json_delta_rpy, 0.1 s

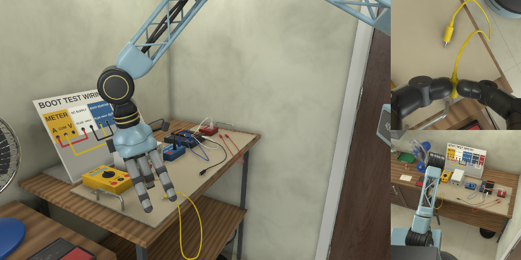R 741 13 84, -17 -13 -98, -64 77 1, 4, tips 0 -16 159, 30 126 156, 0 11 161, -30 125 156. Base. Camera 449 605 452, 24 -92 -32, -97 -26 0

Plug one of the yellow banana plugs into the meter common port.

{"arm": {"position": {"x": 4.6, "y": -2.0, "z": 6.6}, "rotation": {"roll": -2.8, "pitch": 2.5, "yaw": 5.4}, "grip": 0.00}}
